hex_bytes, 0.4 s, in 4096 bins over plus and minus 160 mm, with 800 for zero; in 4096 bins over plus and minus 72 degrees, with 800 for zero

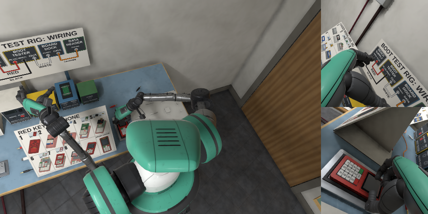R -82 1310 642, -3 100 -1, -92 -3 -38, 15, tips 17 26 106, 17 67 108, 6 44 74, -10 40 66, -21 39 59. L -406 865 556, -12 27 96, 99 4 11, 96, tips 15 12 123, 21 -106 124, 4 -106 125, -13 -107 122, -28 -104 102. Base. Camera 1326, 10 86 50, 99 -11 0

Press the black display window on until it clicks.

7F37FF871800800800E797F88167F28157C27E58018047CA8018007CB80A8007D9800800800800800800000800800800800800800800800800800800800800800800800800800
